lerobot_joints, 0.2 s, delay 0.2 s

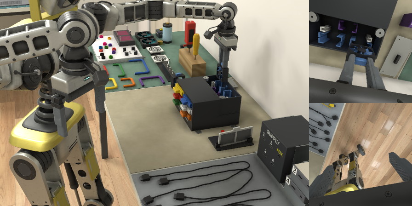R joints 11 115 16 119 -54 100 -131, 290 -349 413, 0 0 -100, -29 -96 0, 110. L joints 73 66 -68 70 -98 94 35, 471 499 202, 0 0 -100, -55 83 0, 22. Torso joints 474. Base. Camera 691 -1079 931, -26 82 -50, 95 31 1
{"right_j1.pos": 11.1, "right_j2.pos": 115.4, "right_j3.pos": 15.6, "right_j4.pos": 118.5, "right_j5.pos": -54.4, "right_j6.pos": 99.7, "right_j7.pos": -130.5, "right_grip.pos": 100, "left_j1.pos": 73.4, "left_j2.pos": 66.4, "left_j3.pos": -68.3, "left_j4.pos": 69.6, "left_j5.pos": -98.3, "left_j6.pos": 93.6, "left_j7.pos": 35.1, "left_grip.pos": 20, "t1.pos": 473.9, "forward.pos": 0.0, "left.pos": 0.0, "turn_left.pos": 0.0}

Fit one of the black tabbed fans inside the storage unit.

{"right_j1.pos": 11.1, "right_j2.pos": 115.3, "right_j3.pos": 15.5, "right_j4.pos": 118.5, "right_j5.pos": -54.4, "right_j6.pos": 99.7, "right_j7.pos": -130.5, "right_grip.pos": 100, "left_j1.pos": 70.9, "left_j2.pos": 66.2, "left_j3.pos": -68.8, "left_j4.pos": 69.6, "left_j5.pos": -98.2, "left_j6.pos": 90.6, "left_j7.pos": 35.2, "left_grip.pos": 10, "t1.pos": 473.9, "forward.pos": -0.2, "left.pos": 0.0, "turn_left.pos": 0.0}
